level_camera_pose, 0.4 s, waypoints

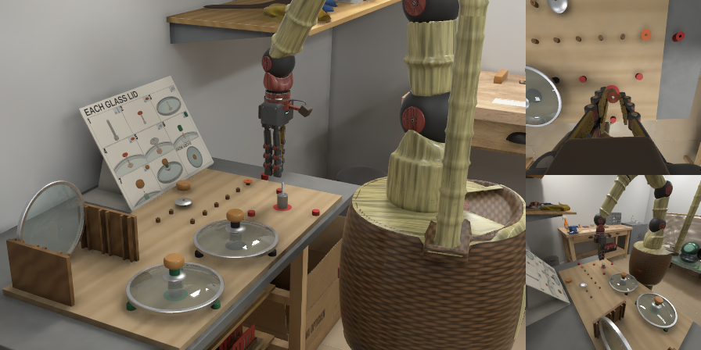R 40 648 1709, -1 100 0, 46 0 89, 23. Base. Camera 772, 0 37 93, 100 -1 0
R510662677499600500546500589023 B500500500

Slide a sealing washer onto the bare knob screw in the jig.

R514666673500600500546500589018 B500500501
